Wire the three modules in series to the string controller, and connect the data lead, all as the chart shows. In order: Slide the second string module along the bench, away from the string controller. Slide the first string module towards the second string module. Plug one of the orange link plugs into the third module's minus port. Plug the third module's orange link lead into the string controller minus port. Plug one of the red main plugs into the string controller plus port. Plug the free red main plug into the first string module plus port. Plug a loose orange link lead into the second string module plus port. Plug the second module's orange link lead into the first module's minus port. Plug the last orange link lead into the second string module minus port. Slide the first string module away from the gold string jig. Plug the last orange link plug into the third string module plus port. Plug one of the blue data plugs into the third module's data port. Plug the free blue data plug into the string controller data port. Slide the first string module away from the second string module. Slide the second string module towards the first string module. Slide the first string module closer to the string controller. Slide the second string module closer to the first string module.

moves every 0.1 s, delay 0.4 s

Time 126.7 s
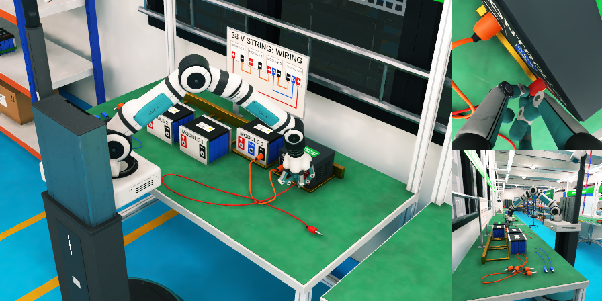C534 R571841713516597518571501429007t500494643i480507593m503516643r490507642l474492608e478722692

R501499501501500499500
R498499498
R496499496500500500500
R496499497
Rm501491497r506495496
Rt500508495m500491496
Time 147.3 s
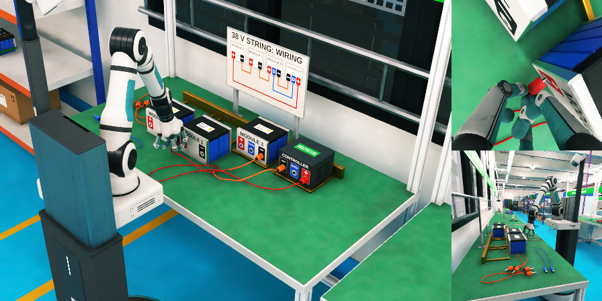C534 R454841773518597517571500429007t500492644i483508594m505514643r492508642l474492608e426701700

hold
hold
R506499506
R502499502501500500500
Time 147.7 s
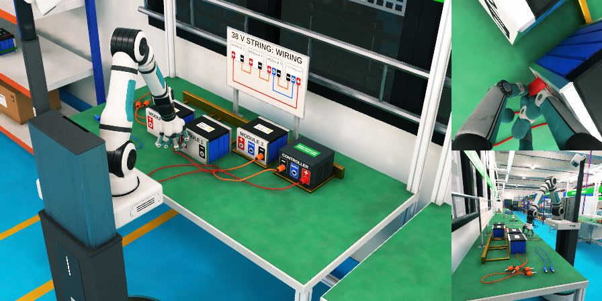C534 R455841774517597516571499430007t500492644i483508594m504514643r491508642l474492608e427702701

R500499499
R498499497500501500500
R498499497
R499499497499500500500m499491496r505495496
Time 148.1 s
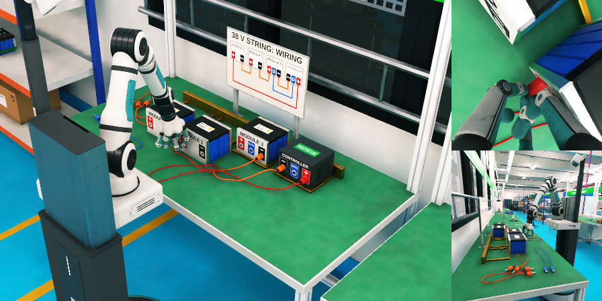C534 R455841774517597517571500430007t500491644i483508594m504513643r491508642l474492608e427701701

hold
Rt500509495
Rt500495500m502503500r498503500
Rt500493501m503503500
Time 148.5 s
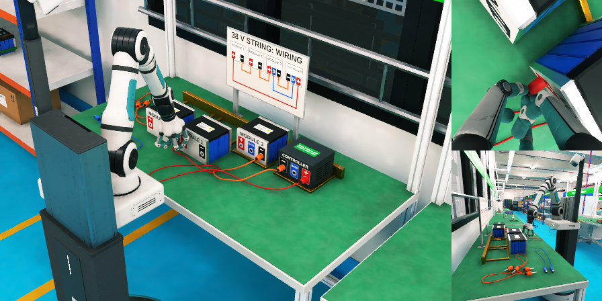C534 R454841773517597516571499429007t500491644i483508594m505513643r493508642l474492608e427701700

Rt500493501
Rt500493501m503503500r498503500
R500499499t500493501m504503500r498504500
Rt500493501m505504501r498505501
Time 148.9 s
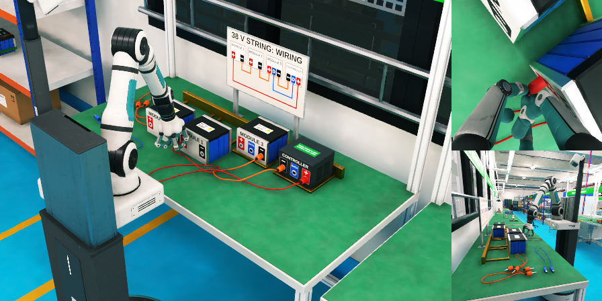C534 R454841773517597516571499430009t500490644i483508594m506514644r493508642l474492608e426701700

Rt500493500m506505503r496507503
Rt500496499r495508504
Rt500499499m503502502
Rt500502498r497505503
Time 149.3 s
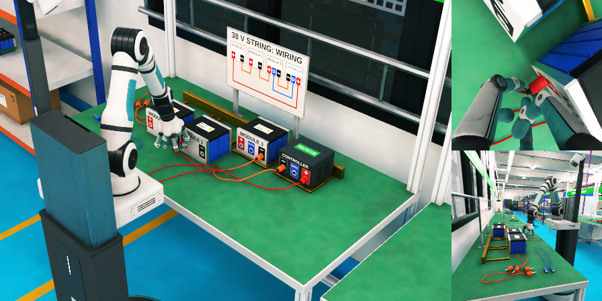C534 R454841773517597516571499430021t500480645i483508594m510517643r490512642l474492608e426701700

Rt500502499
Rr499501501
hold
R500498498t500499501
